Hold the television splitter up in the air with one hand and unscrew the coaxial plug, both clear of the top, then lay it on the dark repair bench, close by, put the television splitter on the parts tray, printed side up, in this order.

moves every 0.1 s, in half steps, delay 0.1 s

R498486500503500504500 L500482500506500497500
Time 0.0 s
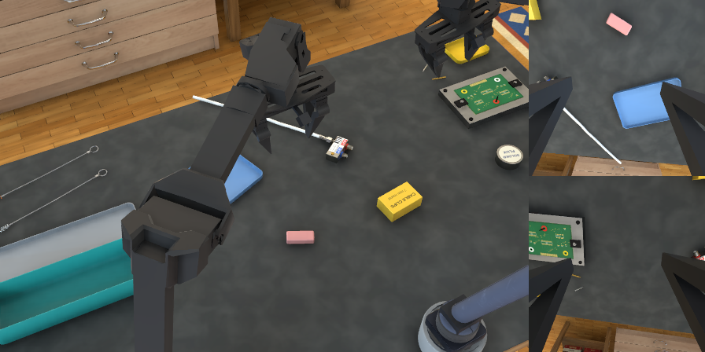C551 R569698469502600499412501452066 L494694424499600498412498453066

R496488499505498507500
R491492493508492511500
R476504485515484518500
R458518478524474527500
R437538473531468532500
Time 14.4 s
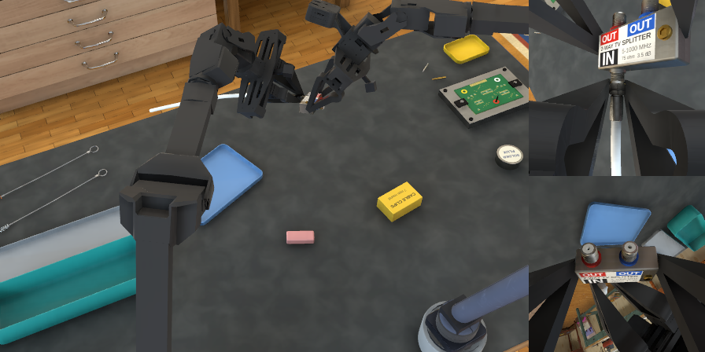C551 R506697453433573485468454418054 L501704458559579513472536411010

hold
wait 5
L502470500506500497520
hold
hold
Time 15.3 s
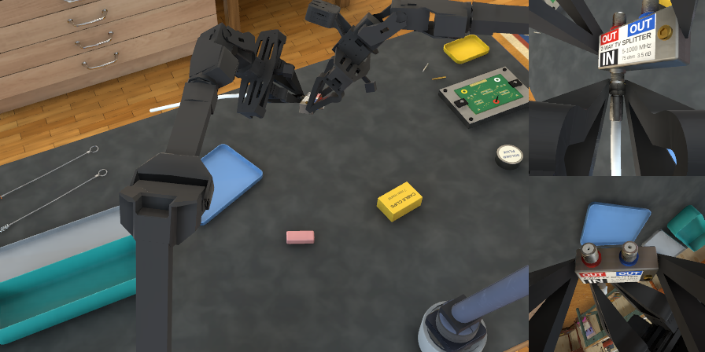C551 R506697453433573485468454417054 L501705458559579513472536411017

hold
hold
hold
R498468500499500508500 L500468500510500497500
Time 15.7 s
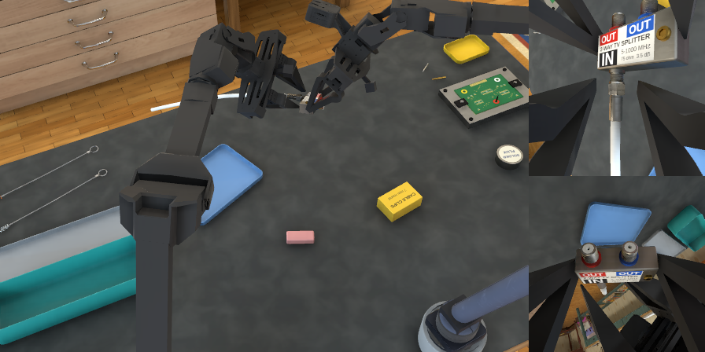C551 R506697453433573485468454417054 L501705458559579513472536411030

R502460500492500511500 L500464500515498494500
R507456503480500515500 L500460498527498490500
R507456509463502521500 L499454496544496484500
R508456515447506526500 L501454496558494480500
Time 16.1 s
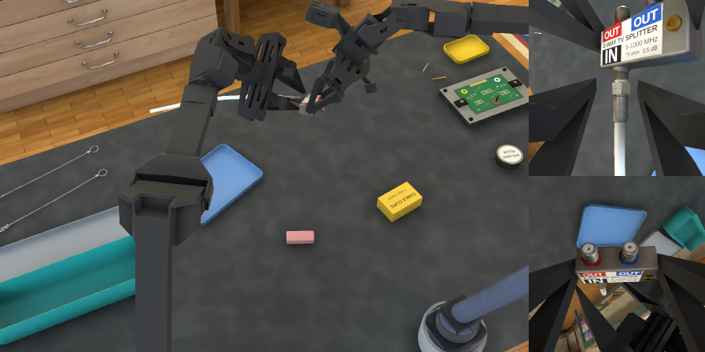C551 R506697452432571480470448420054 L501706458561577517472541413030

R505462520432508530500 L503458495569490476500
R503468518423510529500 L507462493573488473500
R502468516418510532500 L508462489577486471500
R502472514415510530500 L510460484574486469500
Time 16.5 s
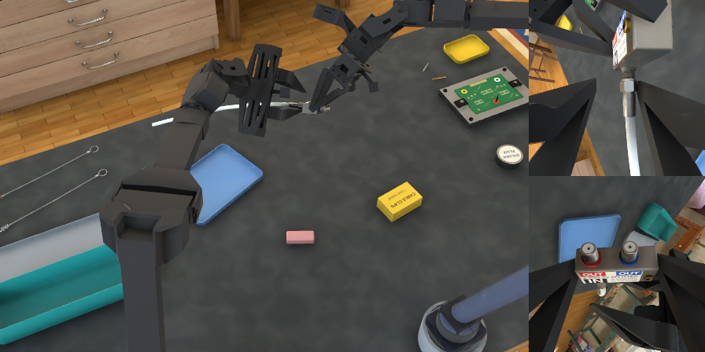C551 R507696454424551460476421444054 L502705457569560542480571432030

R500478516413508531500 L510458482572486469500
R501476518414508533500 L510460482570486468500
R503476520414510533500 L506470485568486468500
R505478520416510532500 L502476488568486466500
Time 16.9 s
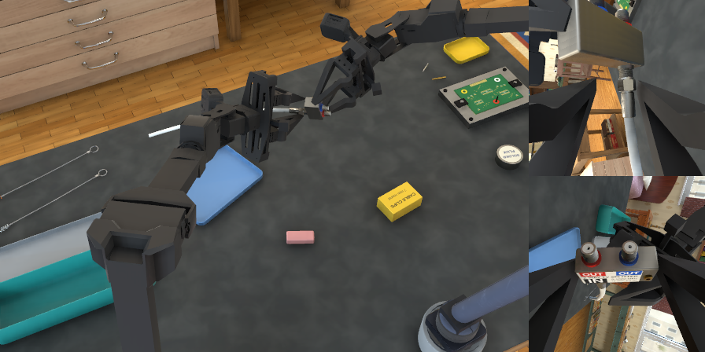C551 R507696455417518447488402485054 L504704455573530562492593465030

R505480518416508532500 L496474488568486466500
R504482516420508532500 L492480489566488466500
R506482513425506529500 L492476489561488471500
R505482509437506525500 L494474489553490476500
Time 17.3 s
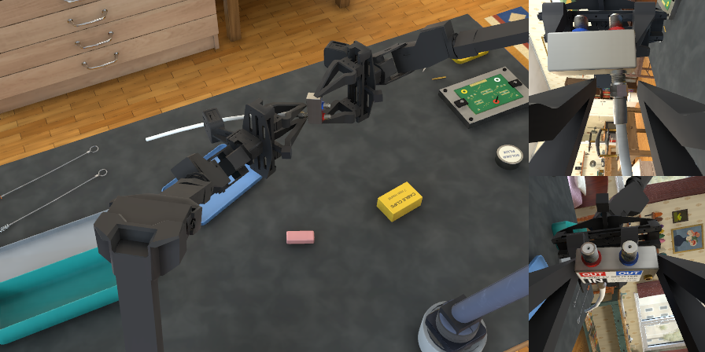C551 R508696458415482451503404529054 L503703453571494571507600501030

R504482501452504521500 L497472492542494482500
R502482498470502514500 L501472496530496486500
R502482498483500510500 L500476498519498491500
R502480498491500507500
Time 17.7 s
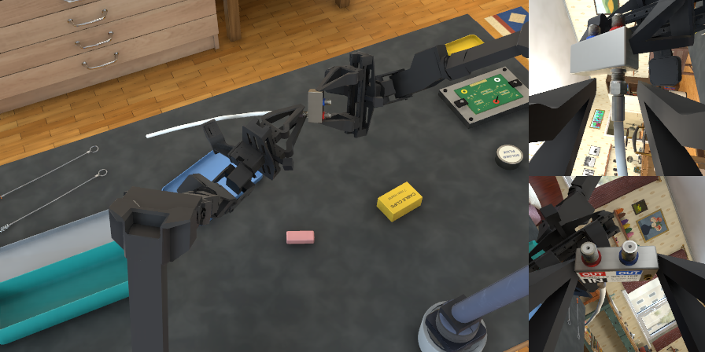C551 R508696459416464459511415552054 L502701452566473570516596522030

hold
R501482496
L504480501508500499470
hold
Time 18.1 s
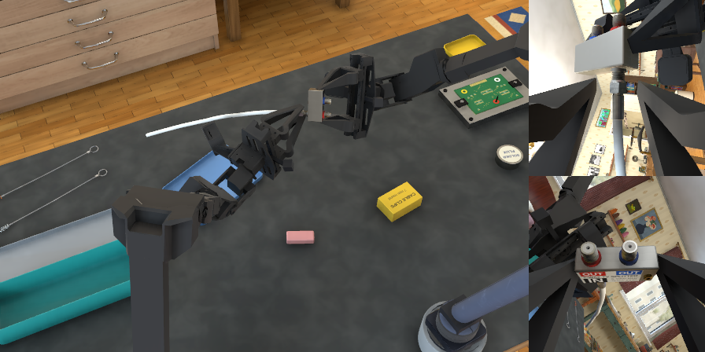C551 R509696459416462461513416553054 L502701452566472570517596523030

hold
hold
hold
hold
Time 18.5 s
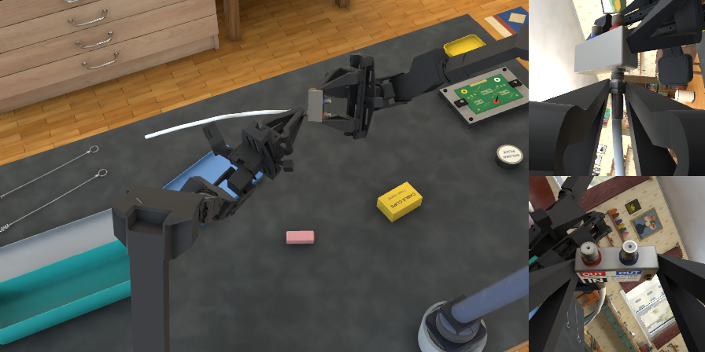C551 R509696459416462461513417554054 L502701452566471570517596524011

R501476494503498504500 L504478501504502497500
R499460496513500506500 L502472500498502500500
R499446496527500504500 L500468500488504504500
R499438494544498500500 L503460506477504507500
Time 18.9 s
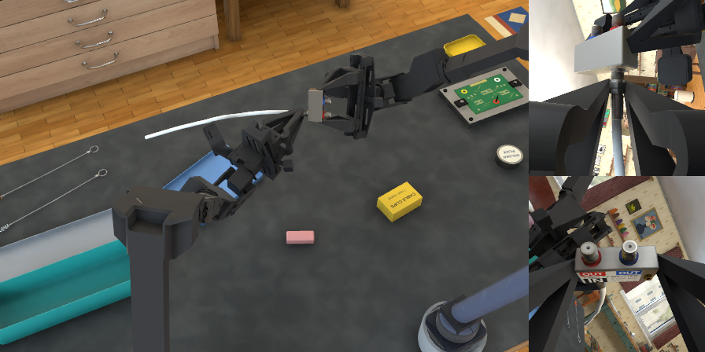C551 R508697459416464460511415552054 L502702452566474570517596521010

R499430490560496495500 L505450507465506513500
R498436488571496490500 L506458511454506517500
R498440486579496485500 L506464515446508520500
R497444482585496484500 L504466516443508522500
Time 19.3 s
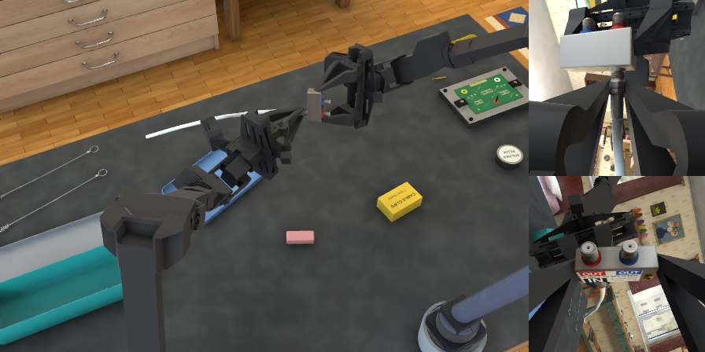C551 R508695458414485451502404526054 L503702453570496571511599494010

R497446478587494484500 L503472518441508525500
R495448479589494483500 L499482518441508527500
R495448479589494483500 L497488521442510531500
R495448479589494485500 L491486521442512533500
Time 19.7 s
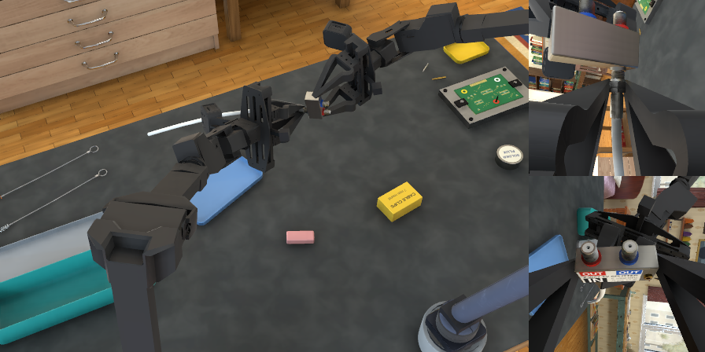C551 R507695456417521449486402483054 L504705455572531562501589454010

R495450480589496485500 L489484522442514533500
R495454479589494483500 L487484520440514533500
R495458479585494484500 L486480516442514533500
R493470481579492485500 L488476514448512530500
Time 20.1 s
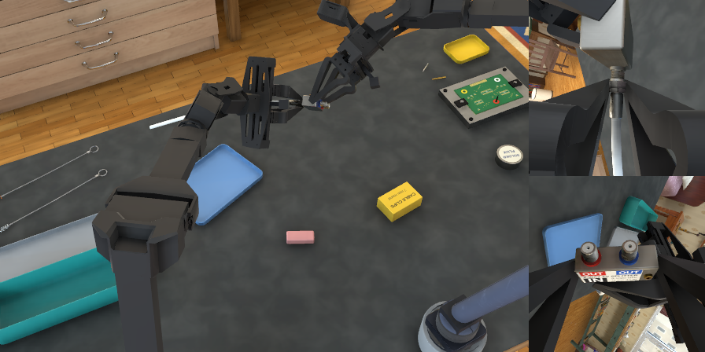C551 R507695455423550461474419448054 L503705457570558543487569428010

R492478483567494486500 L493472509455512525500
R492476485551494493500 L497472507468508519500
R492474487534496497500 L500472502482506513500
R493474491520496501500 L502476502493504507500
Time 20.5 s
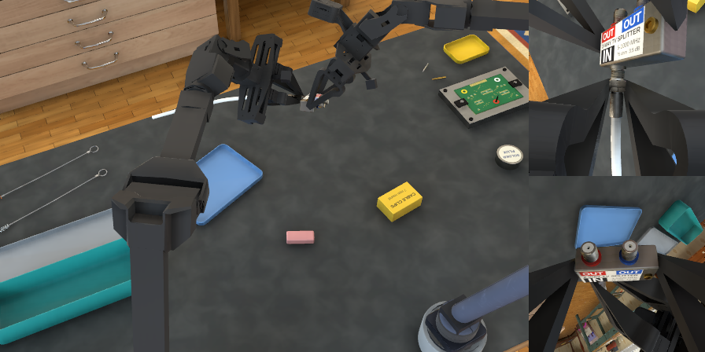C551 R506696454431570481467446422054 L501705459562576519475542413011

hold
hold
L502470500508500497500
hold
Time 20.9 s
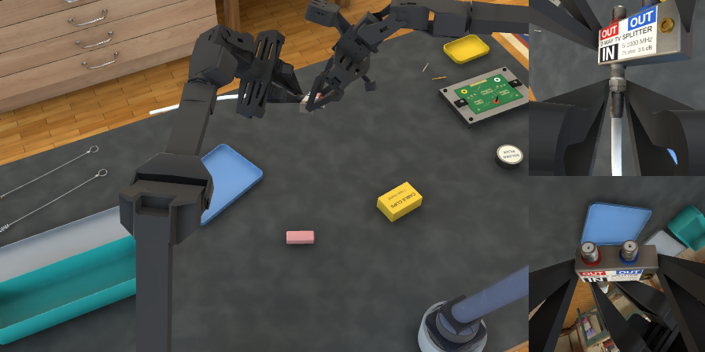C551 R506697454433573485467454418054 L500705459559579514473536411011

L502470500
hold
hold
L502466500508500499520
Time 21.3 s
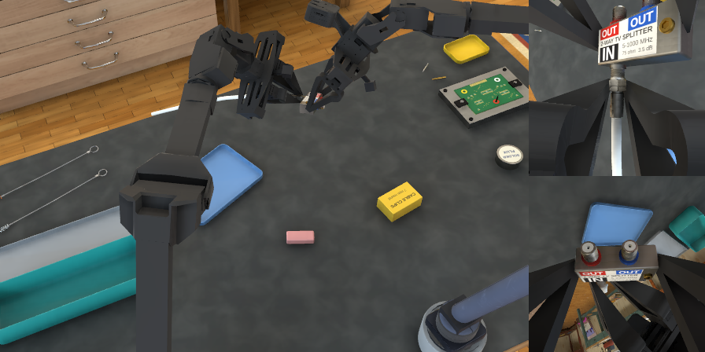C551 R506697454434573486467454417054 L501705459559579514473536411010

hold
hold
hold
hold
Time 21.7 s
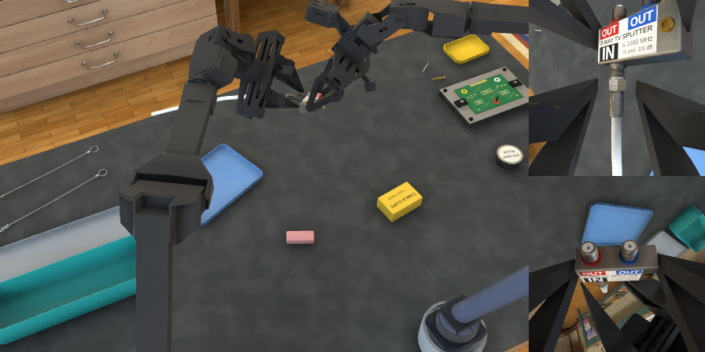C551 R506697454434573486467454417054 L500706459559579514473536411030

R497464496495500511500 L502464498512500496500
R504456497488500514500 L502460498517500493500
R506454501475500520500 L503458495533498487500
R508452511457504524500 L503454493550496481500
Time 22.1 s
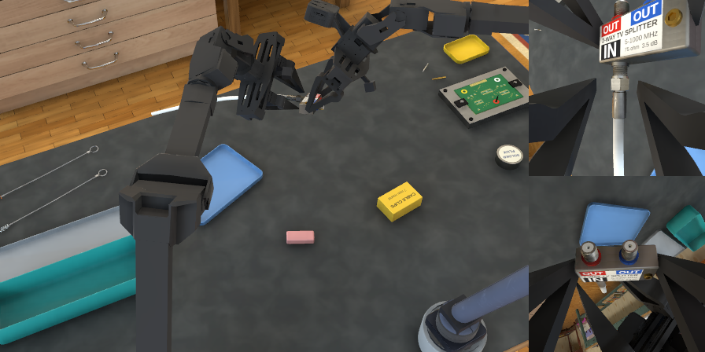C551 R506697452433572482469451419054 L501707459560579516473538412030

R507454517439508529500 L503456492563492477500
R503466520427510529500 L505458489571488474500
R503470518419510530500 L506460487575486471500
R502470516416508532500 L508458485574484469500
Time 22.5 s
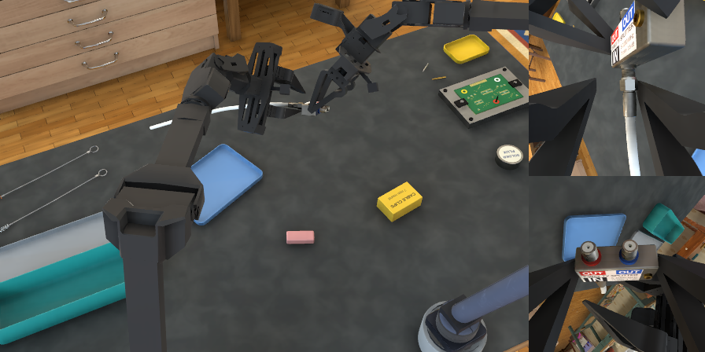C551 R507697454425556464474425439054 L502706457568563538479566428030

R502476516414508533500 L510458482574484469500
R503476518414510533500 L509456480572484467500
R503474520414510533500 L507462481570484468500
R503474520416510532500 L504472483568482466500
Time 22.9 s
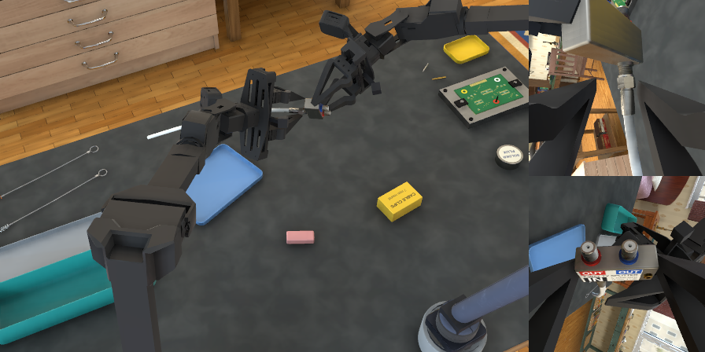C551 R507696455418523448486403479054 L503705455572533561492591460030

R505476520416508532500 L498472486568482466500
R504480516416508532500 L496474486568482466500
R506482513421506529500 L492478487564484469500
R506484511429506526500 L494476489559486473500
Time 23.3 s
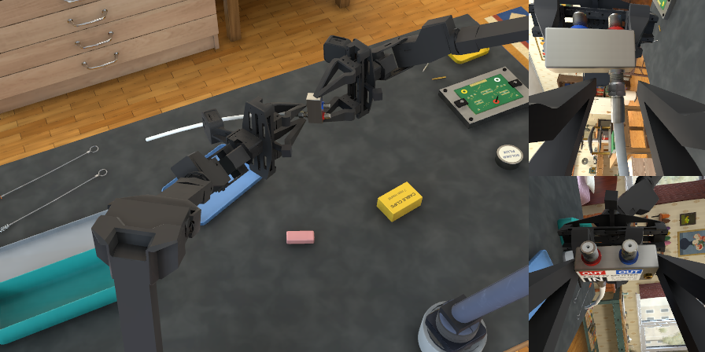C551 R508696457415487449501403524054 L503703452569498572507600496030

R505484503445504522500 L495472493550490479500
R502484500460502518500 L497468496538492482500
R502482498476502514500 L500470500527496488500
hold
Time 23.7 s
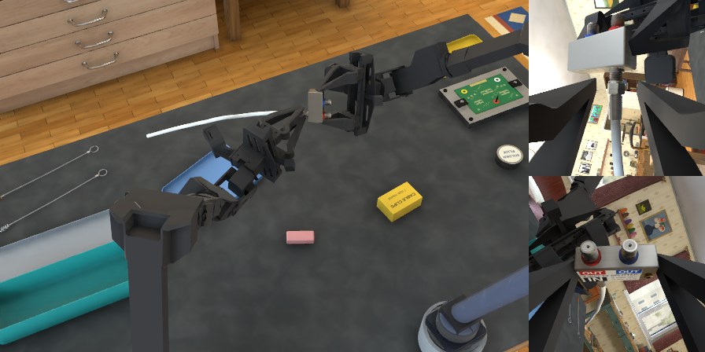C551 R508696459416465458511414550054 L502701451564473572517596521030

hold
hold
L504476501
hold
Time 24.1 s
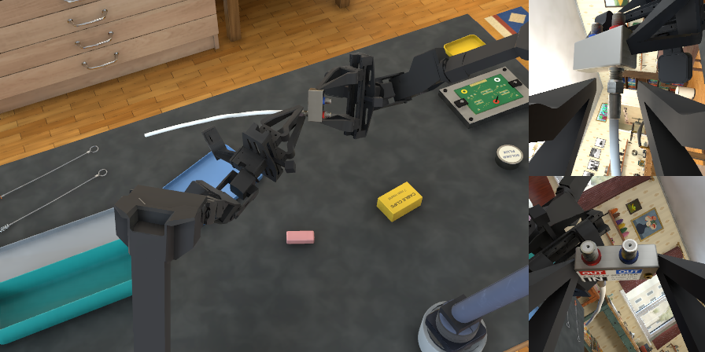C551 R508696459416463460512416553054 L502701451563470572519595523030

R501484494499498504500
hold
hold
hold
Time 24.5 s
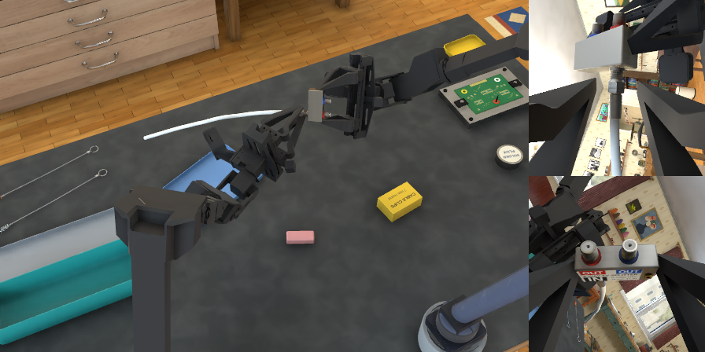C551 R508696459416462460512416553054 L502701451563470572519595524030

hold
hold
hold
hold
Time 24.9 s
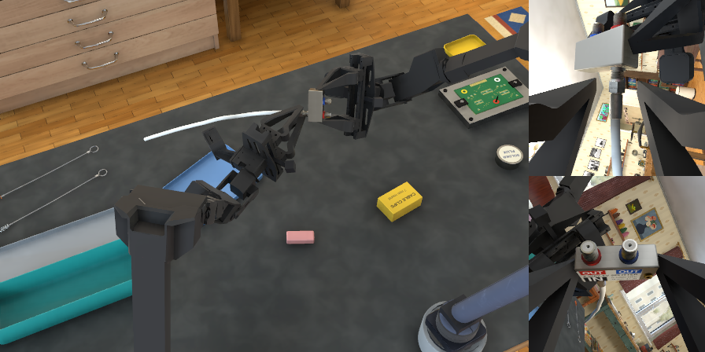C551 R508696459416462460512416553054 L502701451563470572519595524030

L504476501508500499470
hold
hold
hold
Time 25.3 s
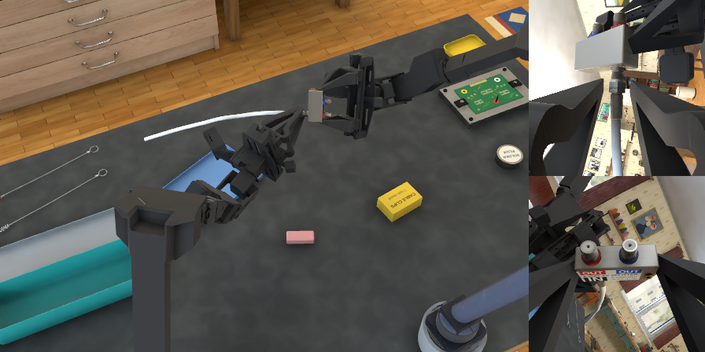C551 R508696459416462460512416553054 L502701451563470572518595524011

hold
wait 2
R501468496505500505500 L504474499502502500500
R499450496517500508500 L502472498496504501500
R499442496533500503500 L502468500484506504500
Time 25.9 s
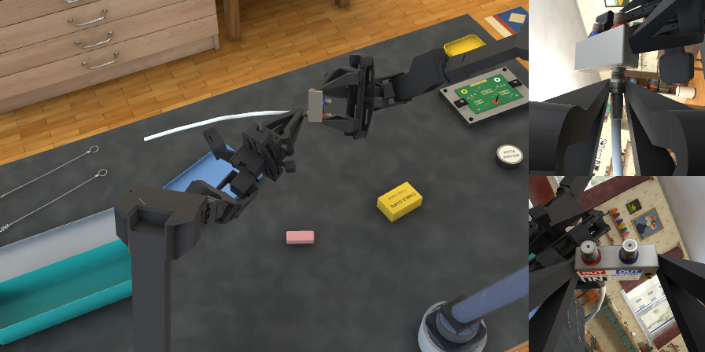C551 R508697459416464460511416553054 L502702452563472572518596522010

R499432492550498499500 L505456503473508510500
R498432488566496493500 L507456507460510514500
R498438488577496487500 L508464511448512520500
R498442486583496484500 L506468515443512522500
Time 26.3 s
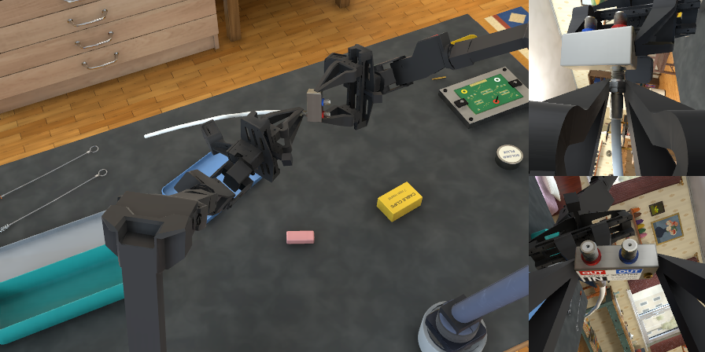C551 R508695458414484451502404527054 L502702453568494573514599496010

R497442480585496484500 L504468516441512527500
R497444478587496484500 L501474518441512529500
R495446479587496484500 L499486520440512531500
R495448480589496483500 L493490521442514533500
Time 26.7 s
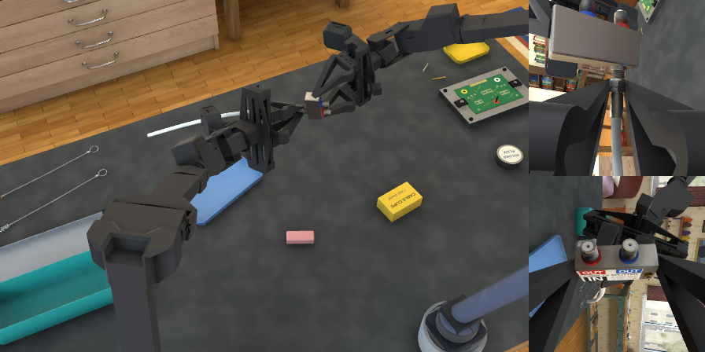C551 R507695456416520449486402485054 L503704455572530563502589455010

R495450480589494485500 L489486522442514534500
R495456480589494483500 L485484522442514534500
R495456480589494483500 L485480520440514535500
R495464480583494484500 L486474518444514532500
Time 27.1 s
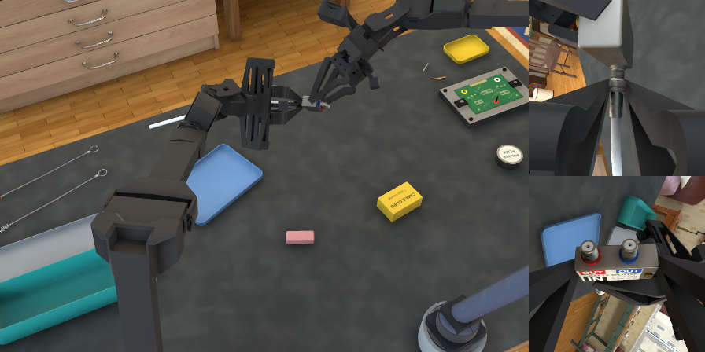C551 R507695455422549461475418449054 L502705457570557544488569429010

R493476483575492485500 L490470514449512527500
R494480485559492490500 L493470509461510522500
R494478487544494494500 L497470507474508516520
R494478489528496498500 L501472504487506510500
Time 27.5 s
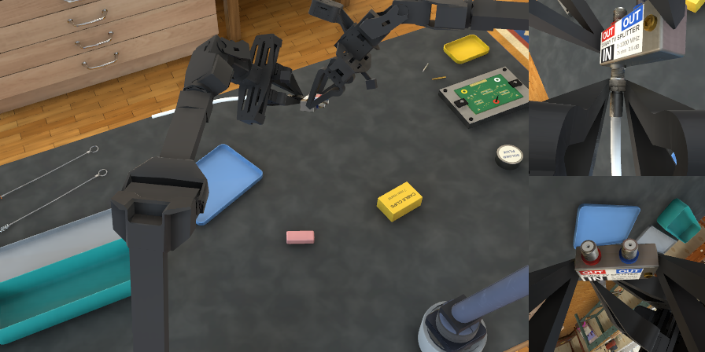C551 R506696454431570482468448421054 L501705459561577517474540412013

hold
R493472495
R494470499505500505500 L506476501
R496466499499500508500 L504472499510500497500
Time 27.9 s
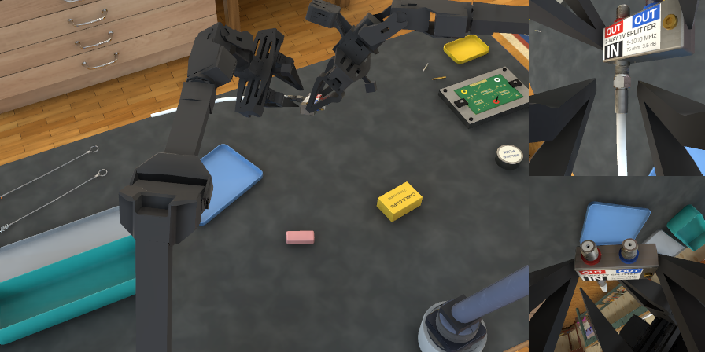C551 R506697453433573486468454418054 L500704459559579514472536411030

R502460500492500511500 L502466498517498493500
R504456499476500518500 L503464493531498488500
R507456507459502524500 L505456491548496481500
R506460515441506527500 L505454491563492477500
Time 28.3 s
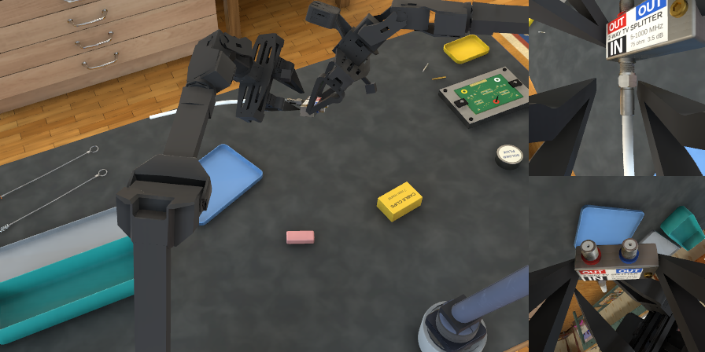C551 R506697452431569477471445422054 L501706458562575521473545415031

R503468520427510529500 L507458491571488474500
R503472518419510530500 L508458489575486471500
R500474516416510532500 L510460486574484469500
R500480516413510531500 L512458484574484469500
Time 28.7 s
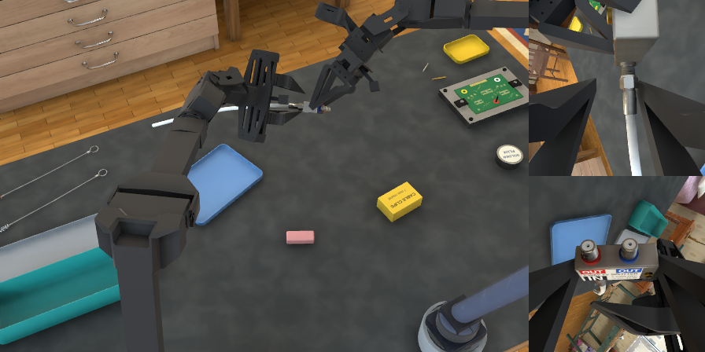C551 R507696454422545457478416451054 L502705457570553547483577438031

R503478518413510531500 L511456480572484467500
R503474518414508533500 L511460480570484468500
R505474520414508533500 L506470483568482466500
R505476520416508534500 L500474486568482466500
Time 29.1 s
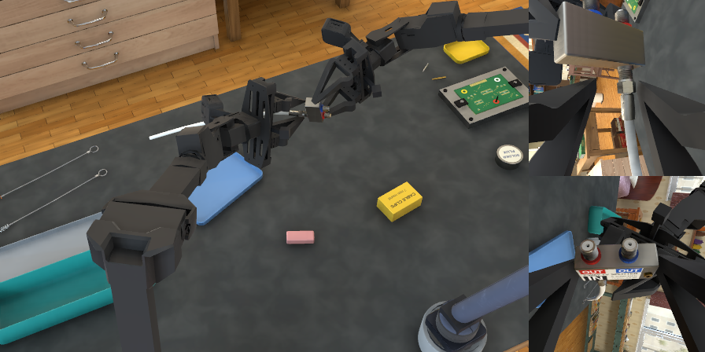C551 R507696455416511447491401494054 L504704454572522566497596472030

R505478518416508532500 L496474488568482466500
R504480514422508531500 L493478491564484469500
R504482512427506527500 L493474491559486471500
R503482506443504522500 L495472493551490477500
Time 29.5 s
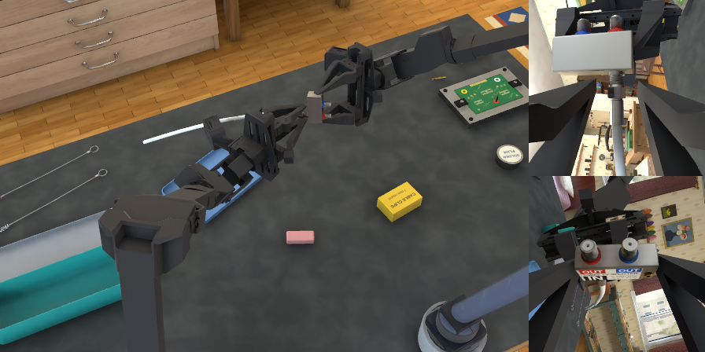C551 R508696458415477453506407537054 L503702452567486573512599508030

R502484498458502518500 L497470496540492482500
R502482498474502514500 L500472498529496488500
hold
hold
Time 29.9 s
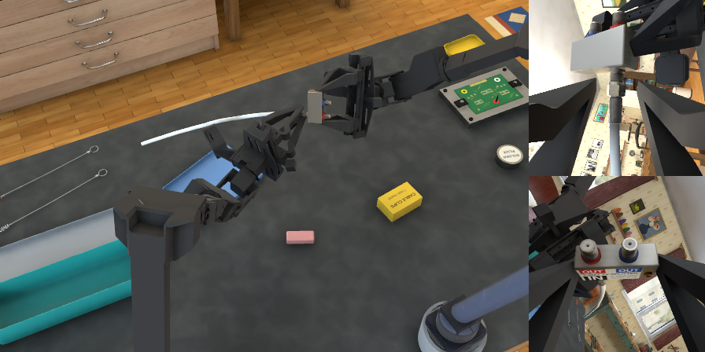C551 R508696459416463460512416553054 L502701452563470572519596523030

hold
L504474501508500499500
L504474501508500499470
hold
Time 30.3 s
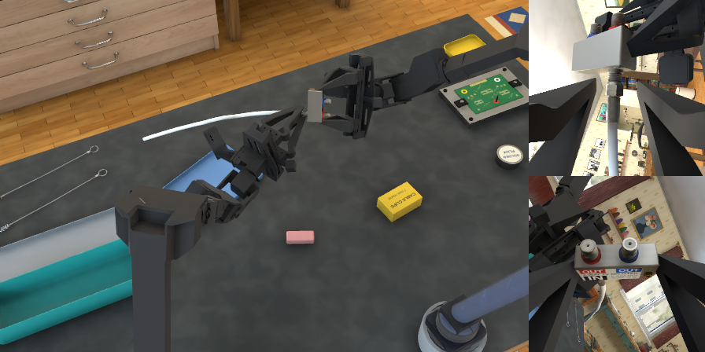C551 R508696459416463461512416553054 L502701452563470572519595524028

hold
hold
L504476501
hold
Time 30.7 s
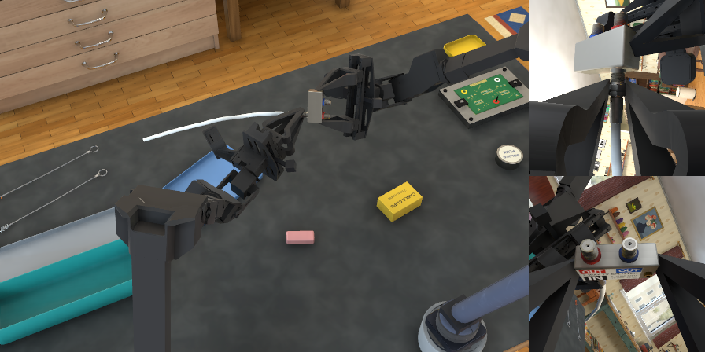C551 R508696459416463461512416553054 L502701452563470572519595524010

R501472496503500506500 L502474502504500499500
R502454498513500508500 L500472498498502500500
R502442498529500506500 L500468500486504504500
R499436494549498501500 L503460506473508510500
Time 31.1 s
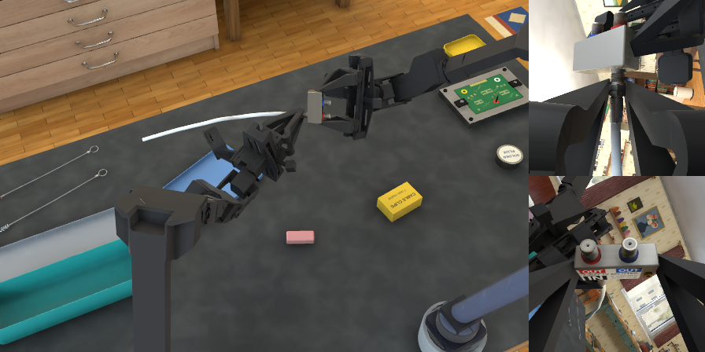C551 R508697459415466460511414550054 L502702452564474572518596519010

R499432492564498495500 L503454510462510514500
R499436490575498487500 L506460513450512519500
R498440488581496484500 L507464517445512522500
R498442484584496482500 L505466520443512524500
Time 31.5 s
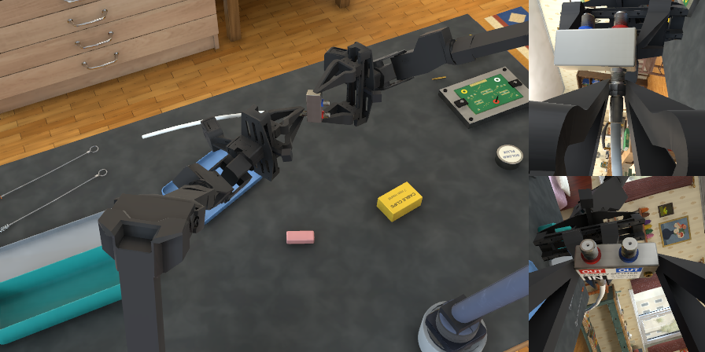C551 R507695458414491450500402519054 L503702454570501572511598487010

R497446480586496482500 L501474520443510528500
R497448480589496483500 L497484521442512531500
R497448478589494483500 L491490520442512533500
R497448478589494483500 L487486520442514533500
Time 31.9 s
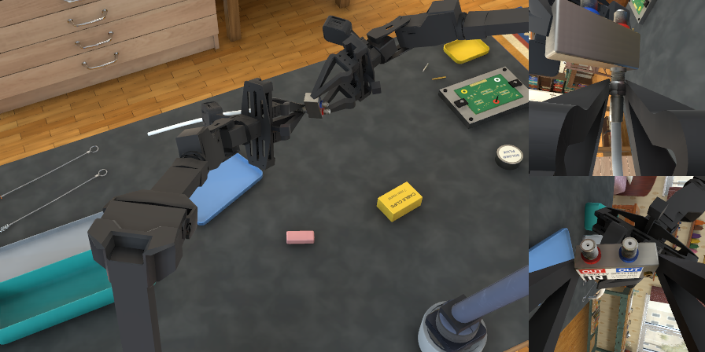C551 R507694456417526451484404476054 L504705456572536559499586449010

R497454480589494483500 L485486522442514534500
R495456482589494483500 L481482521440514535500
R495460482585494484500 L482478519444512532500
R494474485577494485500 L486474514450512529500
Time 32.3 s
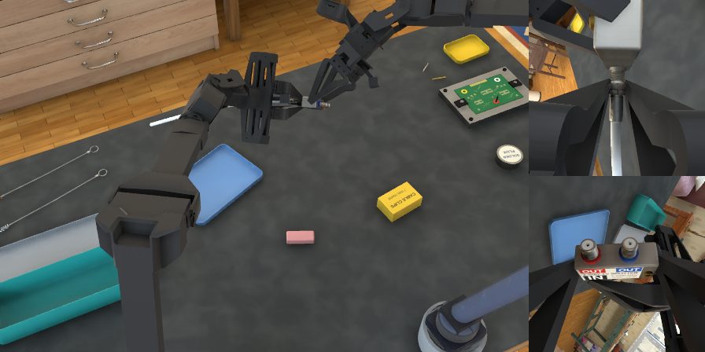C551 R506695455425558468471427437054 L502706458567565534483559422010

R494480487563494487500 L491472509459510524500
R494476489548494493500 L495470505472508518500
R495474491532496497500 L498472502483506510520
hold
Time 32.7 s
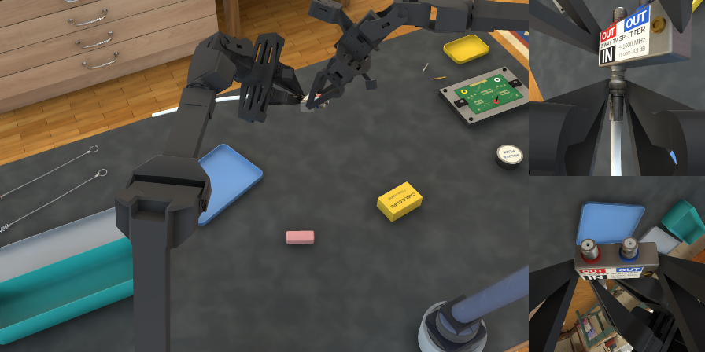C551 R506696454431571484468451419054 L501705459560578516473538412012

L501476504500502502500
hold
hold
hold
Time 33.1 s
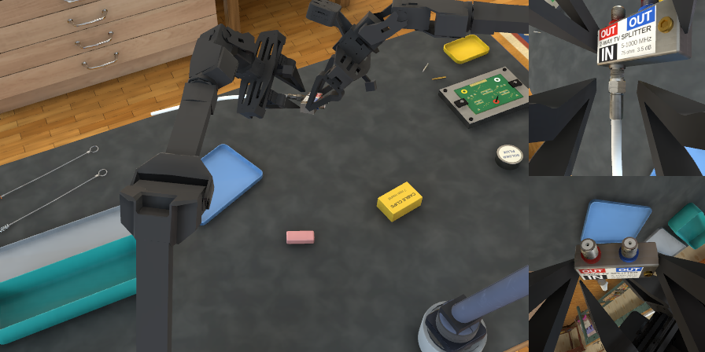C551 R506696454432572486467454417054 L501705459559579513472536411030

R495468497499500508500 L502472502510500497500
R500462498492500511500 L500466500517498493500
R504458499478500517500 L499462496529498490500
R507456505461502522500 L501456494544494484500
R508460515445506526500 L501452492559492477500
